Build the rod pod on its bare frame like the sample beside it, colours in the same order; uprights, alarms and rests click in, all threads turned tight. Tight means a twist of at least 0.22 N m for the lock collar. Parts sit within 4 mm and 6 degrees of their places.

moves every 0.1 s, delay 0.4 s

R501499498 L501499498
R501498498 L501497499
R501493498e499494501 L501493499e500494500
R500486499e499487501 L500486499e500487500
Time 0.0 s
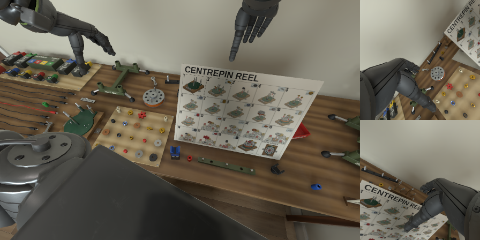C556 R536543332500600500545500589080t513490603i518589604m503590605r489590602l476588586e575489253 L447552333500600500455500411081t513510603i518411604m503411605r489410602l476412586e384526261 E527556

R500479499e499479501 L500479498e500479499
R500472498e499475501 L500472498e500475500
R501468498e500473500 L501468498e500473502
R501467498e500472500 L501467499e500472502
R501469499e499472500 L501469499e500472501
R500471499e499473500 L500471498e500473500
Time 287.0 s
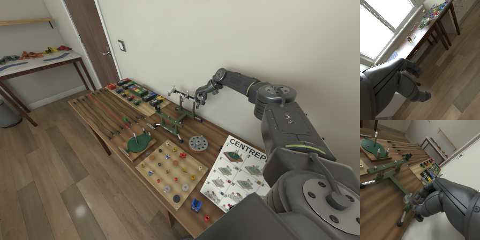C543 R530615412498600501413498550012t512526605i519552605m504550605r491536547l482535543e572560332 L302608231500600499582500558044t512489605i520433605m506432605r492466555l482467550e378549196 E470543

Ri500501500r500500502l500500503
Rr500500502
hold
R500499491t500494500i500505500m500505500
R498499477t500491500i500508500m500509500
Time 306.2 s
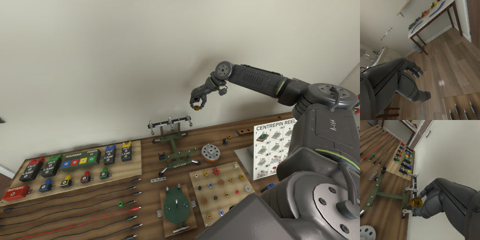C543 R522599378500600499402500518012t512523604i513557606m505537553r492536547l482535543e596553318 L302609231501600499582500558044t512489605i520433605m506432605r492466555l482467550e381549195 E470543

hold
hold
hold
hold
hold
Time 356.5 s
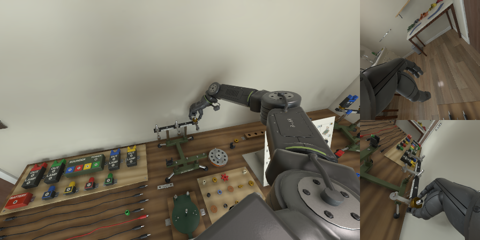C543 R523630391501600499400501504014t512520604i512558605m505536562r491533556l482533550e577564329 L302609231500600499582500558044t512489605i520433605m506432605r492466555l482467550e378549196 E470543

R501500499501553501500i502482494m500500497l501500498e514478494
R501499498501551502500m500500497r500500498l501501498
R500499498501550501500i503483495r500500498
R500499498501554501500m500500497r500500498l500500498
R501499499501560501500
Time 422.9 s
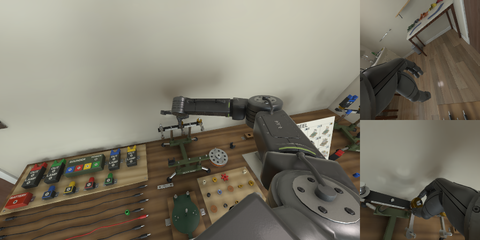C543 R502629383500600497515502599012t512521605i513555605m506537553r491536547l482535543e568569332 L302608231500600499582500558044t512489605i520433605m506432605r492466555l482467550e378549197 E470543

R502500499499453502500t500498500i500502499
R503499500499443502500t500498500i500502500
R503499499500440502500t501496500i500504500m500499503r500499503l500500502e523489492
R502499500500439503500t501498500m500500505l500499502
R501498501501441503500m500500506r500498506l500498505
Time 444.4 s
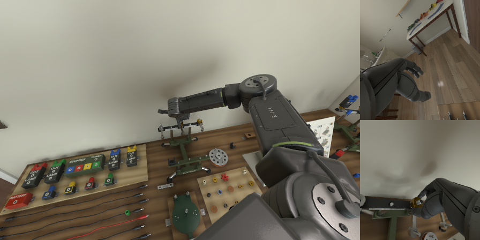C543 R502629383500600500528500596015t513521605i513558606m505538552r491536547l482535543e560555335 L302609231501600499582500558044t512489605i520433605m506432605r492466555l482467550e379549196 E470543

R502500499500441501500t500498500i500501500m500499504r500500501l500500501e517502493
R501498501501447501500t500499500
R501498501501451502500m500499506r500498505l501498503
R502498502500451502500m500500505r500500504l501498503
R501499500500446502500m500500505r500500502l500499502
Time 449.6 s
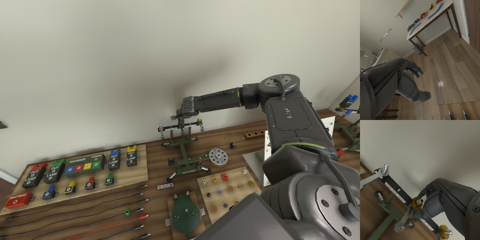C543 R502630382502600499458502591019t511518604i513561606m505538552r492535548l482534543e572553332 L302608231501600499582500558044t512489605i520433605m506432605r492466555l482467550e378548197 E470543

R502499500500445501500m500498506r500499503l500499504
R501499499500440502500m500499506
R499498498499451503500m500500505r500499505
R499498498500470503500i500500499
Rl500500501
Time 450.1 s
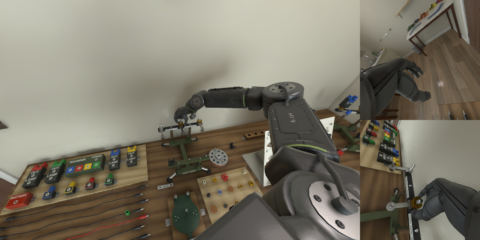C543 R503630383503600500407502537020t512517604i513562606m505537555r492535549l482534544e576558330 L302609231501600499582500558044t512489605i520433605m506432605r492466555l482467550e378549197 E470543

R501499498m500500501r500500502l500500501
R501499498500499500500m500500501l500500501
Rl501500502
hold
R501500500
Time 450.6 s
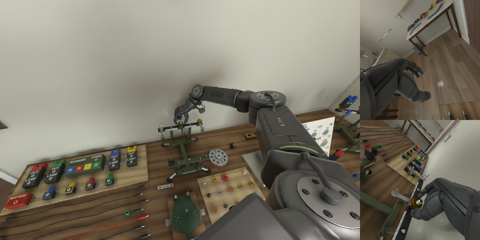C543 R503630383500600500401500487020t512517604i513562605m505536561r492534554l482533548e569565332 L302609231501600499582500558044t512489605i520433605m506432605r492466555l482467550e379549197 E470543

Rt501504500i500497500
R501500500500501500500i500492500
Rt500504500i499494500
R501500500500502500500t500504500i499499500
R501501500501510500500t500502500i500498500
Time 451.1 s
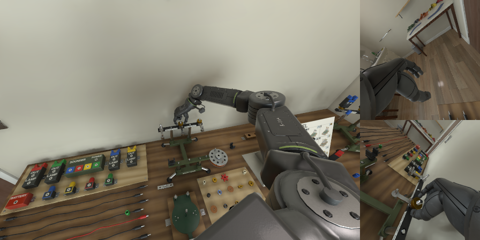C543 R502630383500600500401500486019t512517604i513562605m505536562r492534555l482533550e568565332 L302609231501600499582500558044t512489605i520433605m506432605r492466555l482467550e379549197 E470543

R501501500501528500500t501508498i502491498m500500499r500500499l500500499e517488496
R501500500501545499500t501514496i502484495m500500497r500500497l500500498
R502499499500553500500t501516495i502483494
R501499498500554501500t502517495i502483494m500500497l500500498
R501499498500551502500m500500497r500500498l500500498e507481499
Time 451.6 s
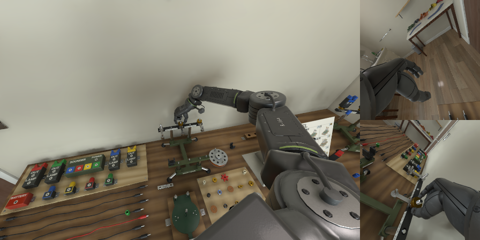C543 R502631383501600500400501493014t513521604i513558605m505536562r492534555l482533550e569565332 L302609231501600499582500558044t512489605i520433605m506432605r492466555l482467550e379549197 E470543

R500499498500550502500i503484495r500500498
R500499499501553501500m500500497r500500498l500501498
R500499500501559501500
R500498500502564501500t505517496m500500498r500500498l500501498
R500498500502567501500e467507512
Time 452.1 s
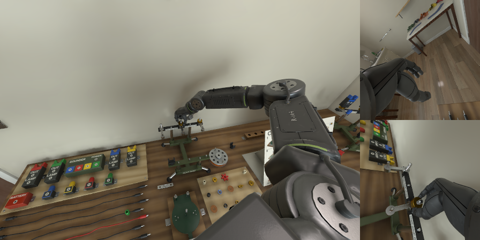C543 R503630383502600499420502560012t511522604i513556605m505536557r492533552l482533546e576555331 L302608231501600499582500558044t512489605i520433605m506432605r492466555l482467550e378548197 E470543

R500498500502567500500t506517495m500501498r500501498l500501498e457502514
R500499500501564499500e449495514
R500499500501546499500
R500498499501527499500
R501499499t507517495r499501499
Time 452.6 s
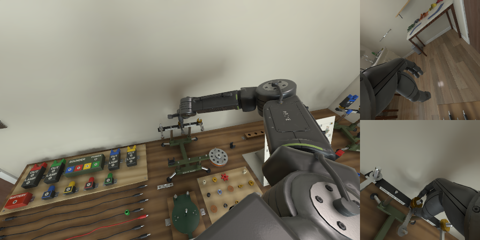C543 R502630383500600499491501600011t510522604i514556605m505536554r492533549l482535544e572557332 L302608231500600499582500558044t512489605i520433605m506432605r492466555l482467550e378549197 E470543

hold
hold
hold
R500499500499500500500t502509498i500491498e496496501
R500499500499496500500t499500500i500499500e498494501
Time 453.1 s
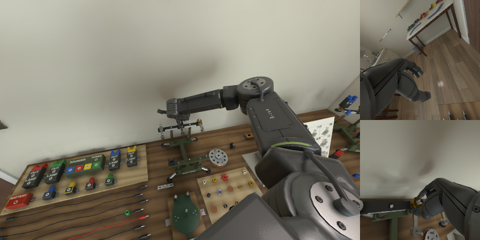C543 R502631383500600501540499592012t511522604i514556605m505537553r492535548l482535543e559556336 L302609231500600499582500558044t512489605i520433605m506432605r492466555l482467550e378549197 E470543

R500499500499478500500t500499500i501501500e513492497
R501499499500457499500t501499500i501501500
R502499499500441500500t501498500i501502500e540493489
R503499499500435500500t500498500i500502500
R503499499499434500500t500497500i500502500
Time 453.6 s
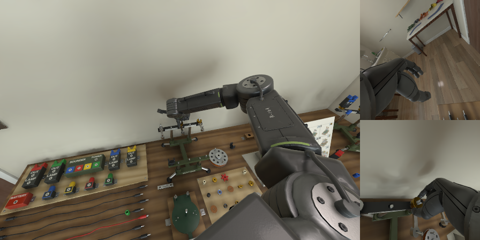C543 R502630383500600500538500593014t511521604i514557605m505537553r491535547l482535543e558555336 L302609231501600499582500558044t512489605i520433605m506432605r492466555l482467550e378549197 E470543

R502500499499435500500t500497500i499501500m500499502r500500501l500500501e524501491
R502499500500440501500i499501500m500499504r500498502l500500502
R501499501501447502500i499501500m500500505r500499505l501498504
R501498502501450502500m500500504l501498503e504520498 Le500499502
R501498502501450501500m500500503
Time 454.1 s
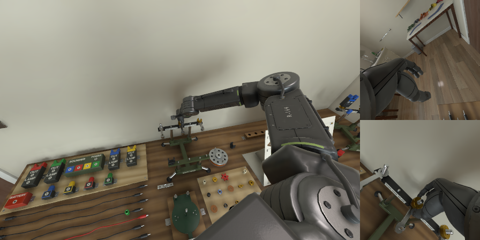C543 R502630383501600499458502591018t512518604i515560605m505537553r491535547l482535543e571551332 L302608231500600499582500558044t512489605i520433605m506432605r492466555l482467550e378548197 E470543

R501498500500444501500i499501500m500500503r500500502l500499502
R501498499500440502500m500500503l500499502
R500498498499452503500t501500500r500500502l500499502
Rm500500502r500500502
R499499498500489502500l500500501
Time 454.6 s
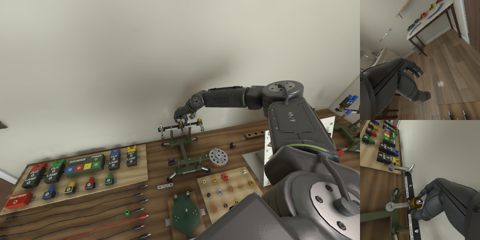C543 R503630383503600500407502537020t512516604i513561605m505536559r491534552l482533547e576557331 L302609231501600499582500558044t512489605i520433605m506432605r492466555l482467550e378549197 E470543

hold
hold
hold
R502500499t500505500i500495500
R502500499500501499500
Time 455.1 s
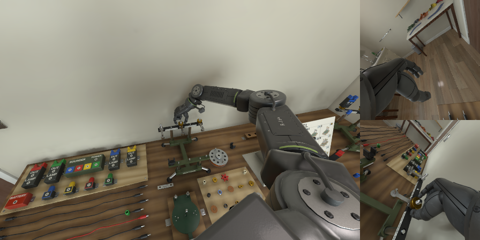C543 R502630383500600500401500488020t513516604i513562605m505536562r491534555l482532549e569565332 L302609231501600499582500558044t512489605i520433605m506432605r492466555l482467550e379549196 E470543

Rt500505500i500495500
R502500499500505499500t500504500i500495500
R502500499501522499500t500503499i500496499
R502500499501542499500t501509498i502489497m500500498r500500499l501501499e522482494
R502500499501553500500t502516496i503483495m500500497r500500497l501500498
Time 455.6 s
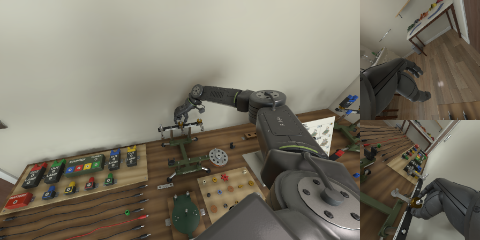C543 R502630383500600500401500488015t513520604i513558605m505536562r491534555l482532550e569565332 L302609231501600499582500558044t512489605i520433605m506432605r492466555l482467550e379549197 E470543

R502499498501554501500t502517495i502483494l501500498
R501499498501551502500t503517495i502482494m500500497l501500498e508479499
R501499498501549502500m500500497r500500498l501500498
R500499498501553502500r500500498l500500498
R500499499501559501500m500500497r500500498l500500498
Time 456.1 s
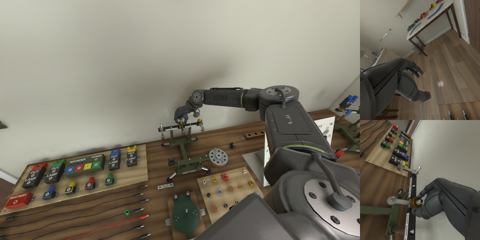C543 R503631383503600500405503532012t512522604i514556605m505536560r491534553l482533548e575560331 L302609231501600499582500558044t512489605i520433605m506432605r492466555l482467550e379549197 E470543

R500498500502564501500
R500498500502566500500t505516495m500500498r500500498l500501498
R500498500502567500500m500500498e458504514
R500499499502566500500e448497515
R500498499502551499500m500501498r500501499l500501499
